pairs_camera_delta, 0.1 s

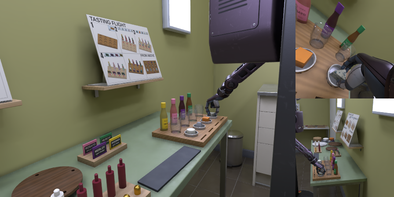R 361 81 1050, 5 98 18, -63 -11 77, 28, tips 13 18 105, 20 59 105, 5 60 105, -8 34 55, -18 33 50. Base. Camera 1178, -4 -98 -18

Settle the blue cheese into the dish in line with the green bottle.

position x=+0 y=+0 z=+0 grip=-8 thumb thumb_x=+0 thumb_y=+4 thumb_z=+0 index index_x=+0 index_y=-5 index_z=+0 middle middle_x=+0 middle_y=-5 middle_z=+0 ring ring_x=+0 ring_y=+0 ring_z=+1 little little_x=+0 little_y=+0 little_z=+0 | base forward=+0 left=+0 turn_left=+0.0
